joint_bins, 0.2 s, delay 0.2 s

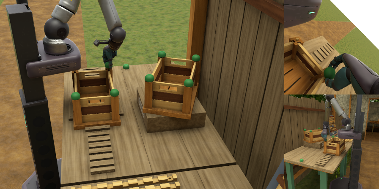R joints -12 37 -34 131 -112 -61 13, 319 23 195, 0 0 -100, 0 100 0, 34, tips 15 21 124, 24 69 125, 6 69 125, -10 43 56, -22 42 51. Torso joints 822. Base. Camera -212 -1546 977, 36 78 -51, 91 -42 1

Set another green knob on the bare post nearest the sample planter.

129 129 129 128 129 128 127 50 128 128 128 128 128 128 128 128 128 128 128 128 128 128 128 128 128 128 128
